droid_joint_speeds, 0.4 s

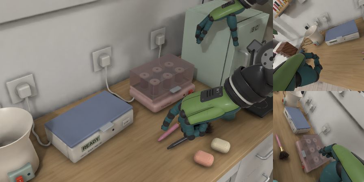R joints 45 9 -39 105 25 -97 24, 550 0 250, 0 0 -100, 91 42 0, 96, tips 15 -12 123, 21 106 124, 4 106 125, -13 107 122, -28 104 102. L joints -16 62 21 132 42 -86 50, 411 428 238, 2 0 -100, -91 -41 -2, 0, tips 33 -78 94, 29 -110 121, 5 -40 64, -10 -37 59, -22 -38 55. Camera 257 831 641, 49 -66 -57, -80 -60 0

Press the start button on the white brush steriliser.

[0.00, 0.00, 0.00, 0.00, 0.00, 0.00, 0.00, 0.00, 0.000, 0.000, 0.000, 0.000, 0.000, 0.000, 0.000, 0.000, 0.000, 0.000, 0.000, 0.000, 0.000, 0.000, 0.000, 0.66, -0.11, -1.04, -0.24, -0.62, 0.42, 0.15, 1.00, 0.000, 0.000, 0.000, 0.000, 0.000, 0.000, 0.000, 0.000, 0.000, 0.000, 0.000, 0.000, 0.000, 0.000, 0.000]
